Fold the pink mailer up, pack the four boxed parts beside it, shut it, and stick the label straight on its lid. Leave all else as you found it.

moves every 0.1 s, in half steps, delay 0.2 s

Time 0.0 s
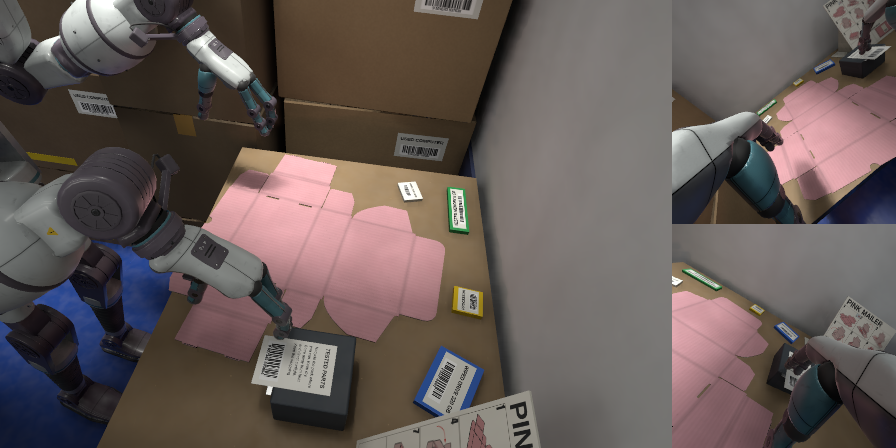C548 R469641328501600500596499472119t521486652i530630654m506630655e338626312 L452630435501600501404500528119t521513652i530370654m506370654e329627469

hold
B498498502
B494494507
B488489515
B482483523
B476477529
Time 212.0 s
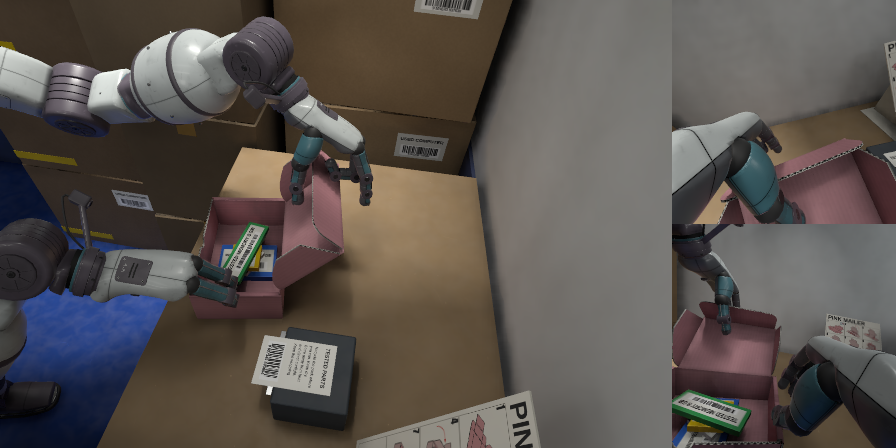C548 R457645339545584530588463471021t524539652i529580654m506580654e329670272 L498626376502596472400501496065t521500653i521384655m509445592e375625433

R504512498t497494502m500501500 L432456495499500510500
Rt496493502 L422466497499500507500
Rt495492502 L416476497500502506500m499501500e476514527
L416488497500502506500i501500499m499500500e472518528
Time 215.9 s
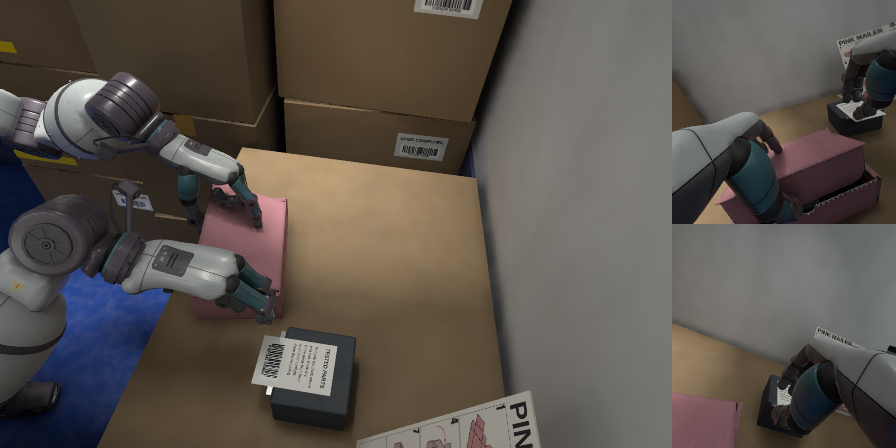C548 R474636326547588502585456472026t521535653i529581655m506582655e350661271 L455645374519594473402519497051t522488653i522387654m509446589e335652448

R489504488483506477500 L463500499499500528500t500503500i500502501
R488508486485506478500 L467502498499500534500
R485510489485506478500 L473508497500502533500
R485510489486506477500 L482508500500502521500i500504500
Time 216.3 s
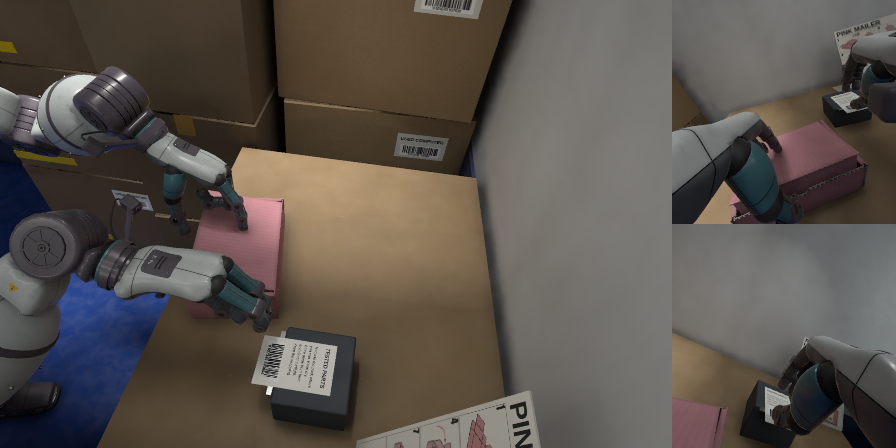C548 R473636322560580490576440474026t521535653i529581655m506582655e343663267 L447646374505596472400504496055t521491653i522386655m509446590e337650449

R485512492486506477500 L489508501501500511500i500504500
R485518492486506477500e466508481 Li500504500
R487526491486504477500e465508479 L500498500500502503500
R490536491487504478500e464508484 L504478501504512501500
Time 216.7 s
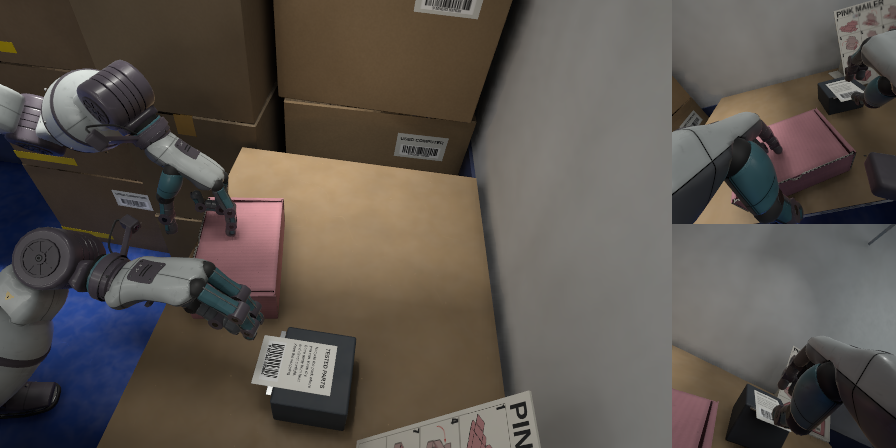C548 R470638320571567480563426478026t521535653i529581655m506582655e336666264 L444647374495596473400494496054t521492653i522388655m509446590e339649448

R493544493489504482500 L517458508510522501500
R497546497494502486500 L544448526516534501500t500502500i500499500m500500502
R500546500497500492500 L570456541518542500500t500503500
R503536500 L585466552518544500500m500500502
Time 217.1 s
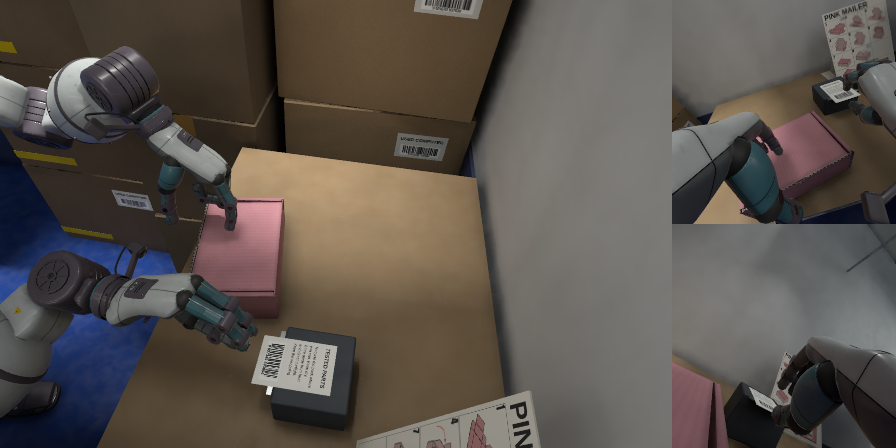C548 R469645318579555474553417482026t521535653i529581655m506582655e329667262 L448640376491598480401493511053t521492653i522391655m509446590e347642451

R501528499500500497500 L589478556518542500500m500500502
L590482559518542498500
R500504500499500499500 L584484553515538498500
L568486544513530498500
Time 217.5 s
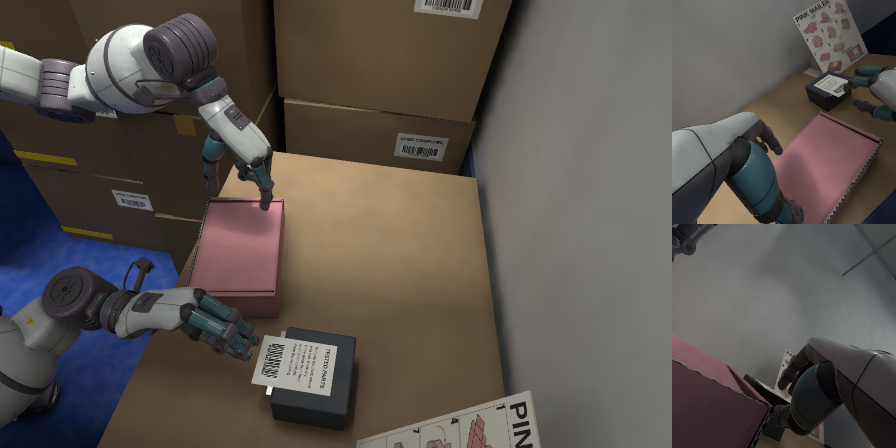C548 R469651318580553473550415483026t521535653i529581655m506582655e327668262 L466635389487599498409489541056t521495653i522390655m509446593e362627454

L546490530510520498500
L522496514505510497500
hold
hold
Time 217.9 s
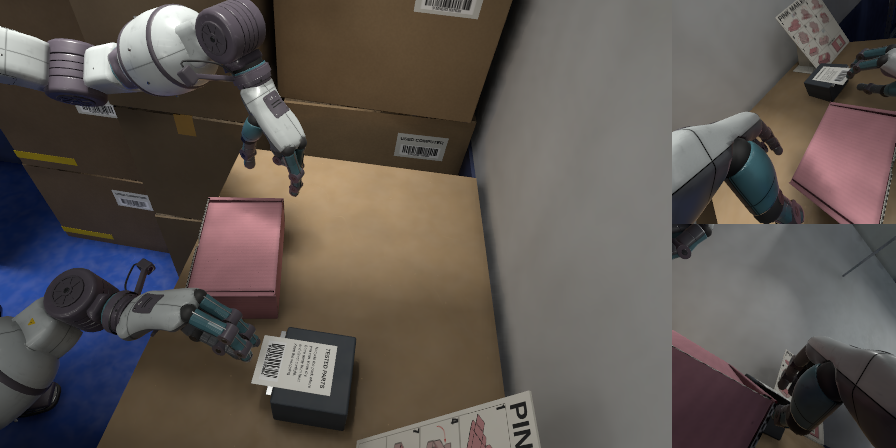C548 R469651318581553473550415483026t521535653i529581655m506582655e327668262 L476633396488599508417486554056t521495653i522390655m509446593e369618453

L500498500
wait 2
R499500499
L499498499
hold
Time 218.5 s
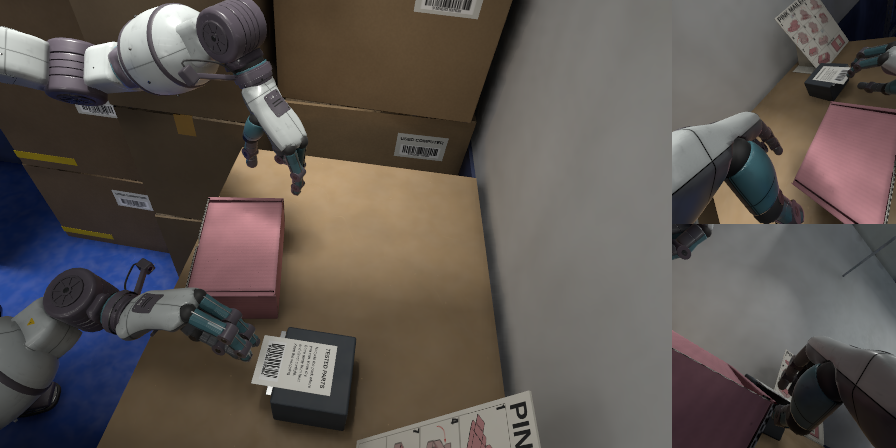C548 R469651318581553473550415483026t521535653i529581655m506582655e327668262 L476633396489599508417486554056t521495653i522390655m509446593e369619453

L500500500
hold
hold
R507498498501498501500
R517498493500494503500
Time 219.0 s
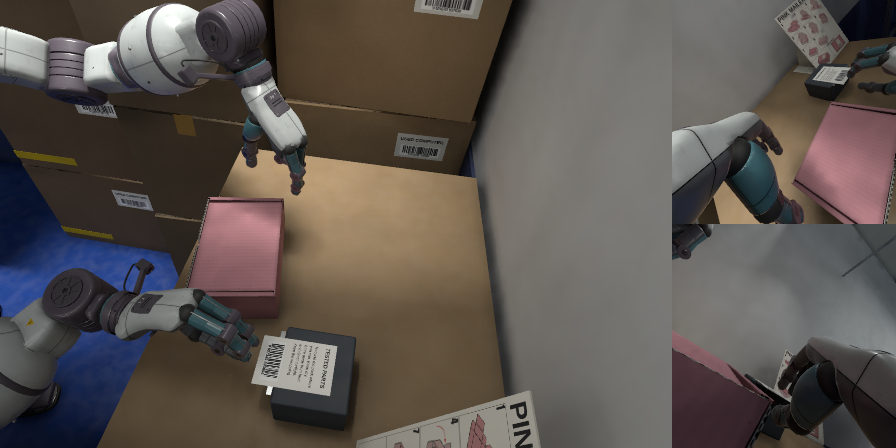C548 R469651318581553473550415483026t521535653i529581655m506582655e327668262 L476633396489599508417486554056t521495653i522390655m509446593e369619453

R529498488500494503500e522488482
R539500484e528488487
R539500487501498501500e527490494
R529500491
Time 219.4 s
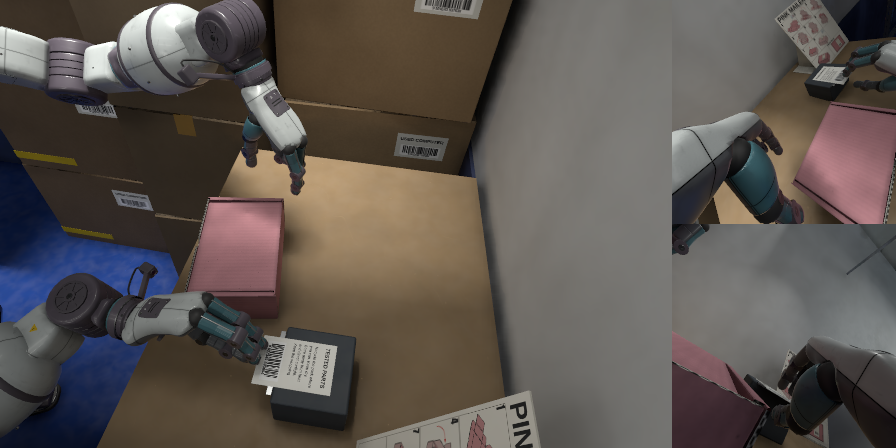C548 R475651316581554476552416485026t521535653i529581655m506582655e331666259 L476632396489599508417486554056t521495653i522390655m509446593e369619453

R517500496
hold
hold
Ri500498500m500499500
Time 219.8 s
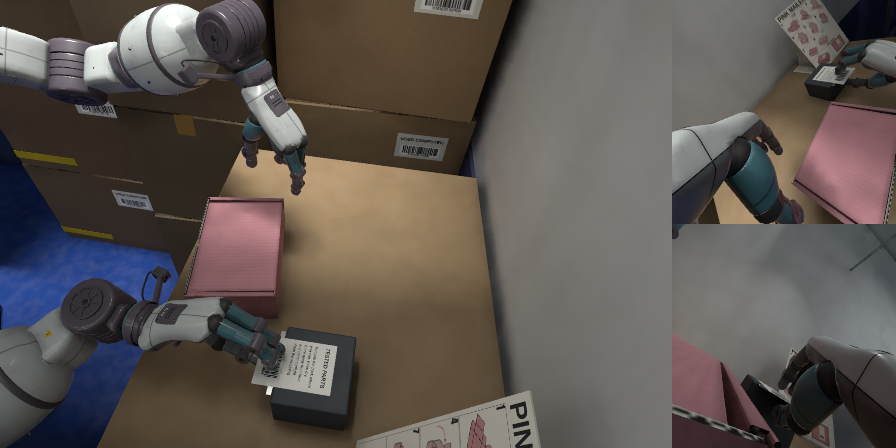C548 R479651315580555476552416485026t521535653i529581655m506582655e334665259 L476632396489599508417486554056t521495653i522390655m509446593e369619453

Rt500503500i500495500m500496500
Rt500504500i500494500m500495500
Rt500504500i500494500m500495500
Rt500504500i500494500m500495500
Rt500504500i500493500m500495500
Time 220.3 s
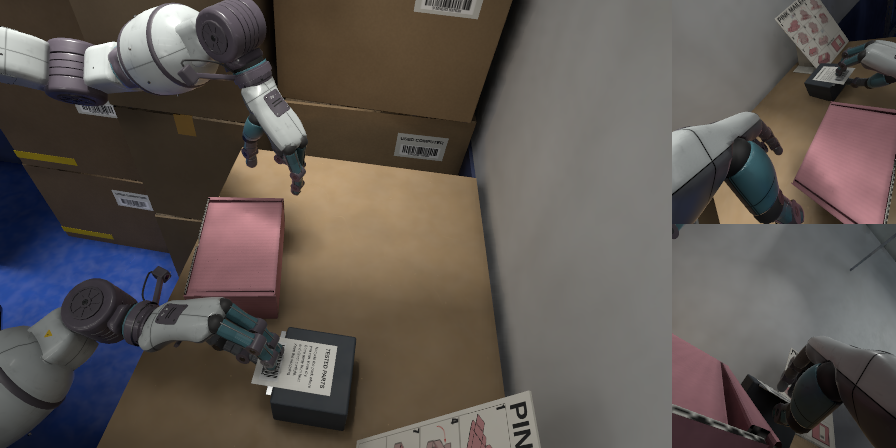C548 R479651315580555476552416485017t521538653i529575655m506577655e333665259 L476632396489599508417486554056t521495653i522390655m509446593e369619453

Rt500504500i500493500m500495500
Rt500504500i500493499m500495500
Rt500504500i500498499m500494500
Rt500505500m500494500
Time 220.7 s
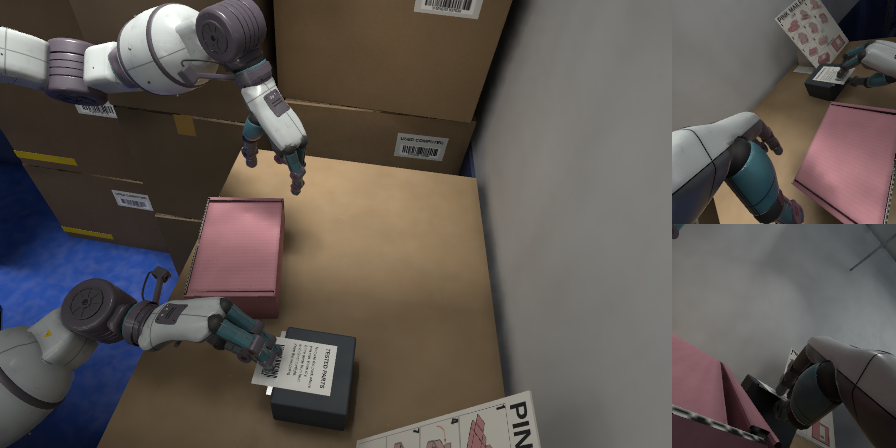C548 R479651315581554476552416485006t522543653i529569656m506570655e333665259 L476632396489599508417486554056t521495653i522390655m509446593e369619453

R501502499t500503499m500499499
Rt500505498i500495499m500497498
Rt500506498i500493499
Ri500494498
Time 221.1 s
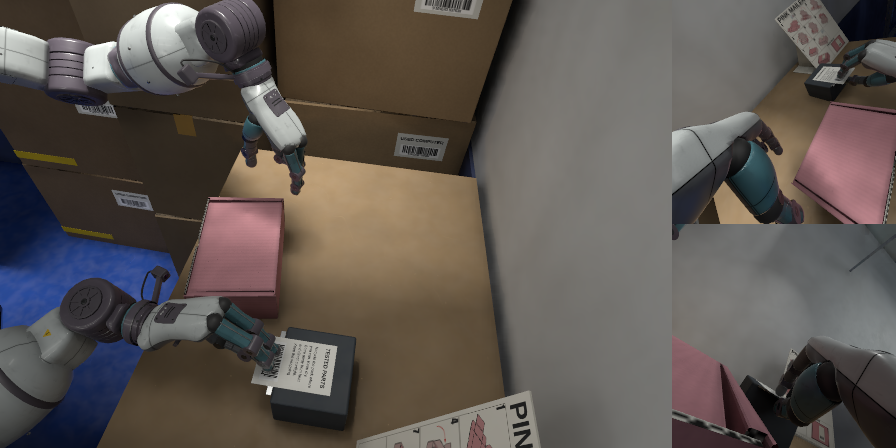C548 R479650315581554476552416485004t522544653i530568655m506569655e333665259 L476632396489599508417486554056t521495653i522390655m509446593e369619453

hold
hold
R499484501498500496500t500506498i500494498
R496460502497500489500t500507498m500496498
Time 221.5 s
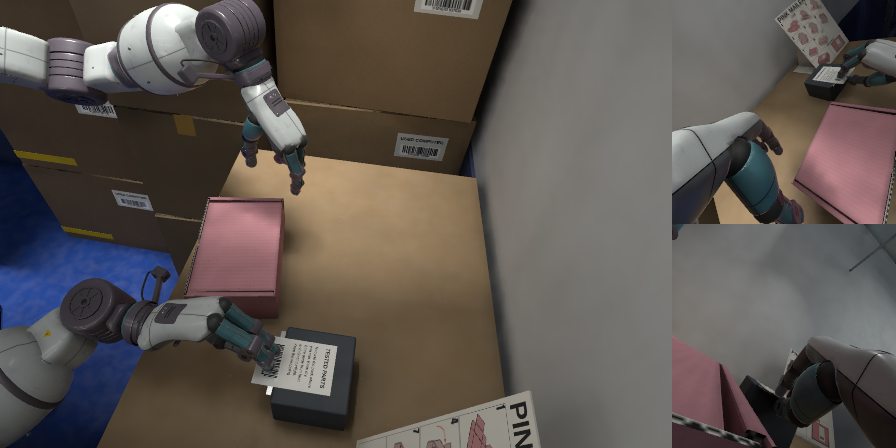C548 R479650315581554476552416485002t522545653i530567655m505569655e333665259 L476632396489599508417486554056t521495653i522390655m509446593e369619453

R490428502495500482500t500506498i500494498e508494491
R483408507493500478500t500507498i500494498e511492488
R477408522493498478500t501507498i499494498m501497499e513496498
R473426543495496482500t501508498e509500511
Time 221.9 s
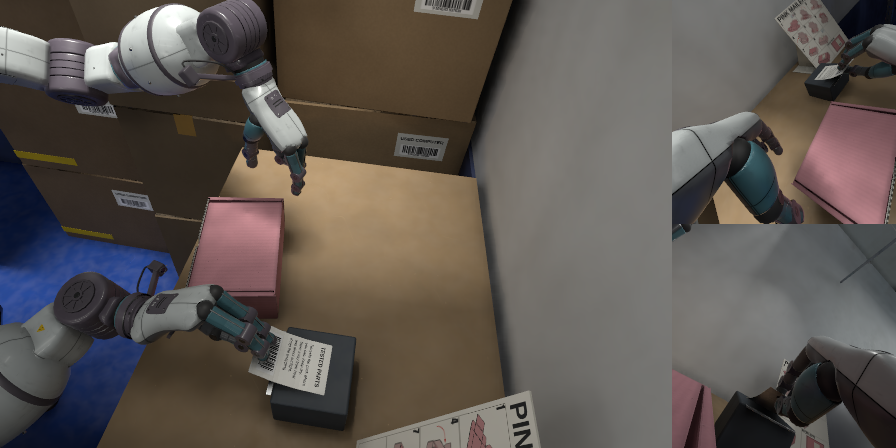C548 R477636316586544475542410488000t522548652i530564654m505566654e335664258 L476632396489599508417486554056t521495653i522390655m509446593e369619453

R466454568498494487500t501509497i499493497e503506527
R461480586498492493500t501511497i500492497m500497499e498510538
R457498596498492496500e493514544
R457502596499490499500e494514546
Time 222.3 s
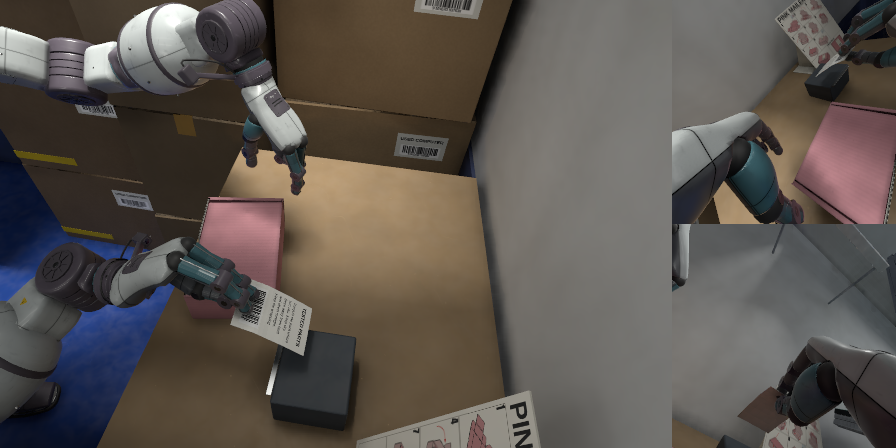C548 R470625329591535478534406492000t521548652i529564654m506566654e335665262 L476633396489599508417486554056t521495653i522390655m509446593e369619453

R459502597500490500500e493514547
R458504594500490500500e494512548
R458502594500490500500e494510548
R460504593500490500500t501511496i499491496m500496498e509502535
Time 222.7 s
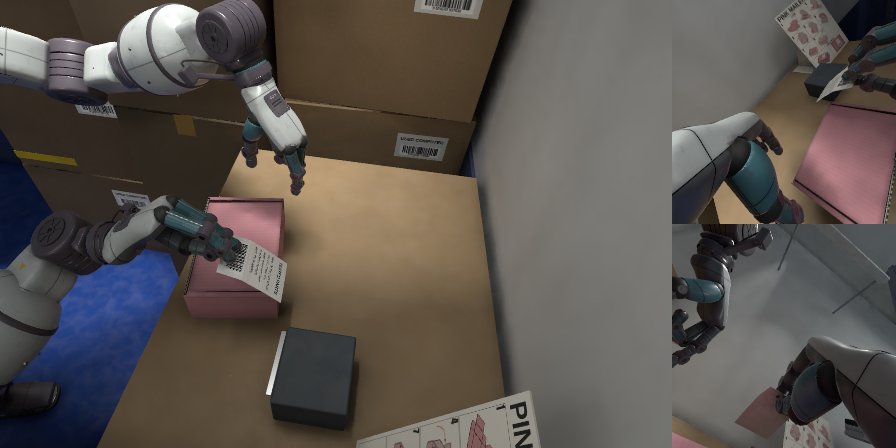C548 R461626349593534483533406494000t522548653i530564654m506566654e334668273 L476632396489599508417486554056t521495653i522390655m509446593e369619453

R466502577500492500500e526492516
R476500554500494500500e523492507
R489502528
hold
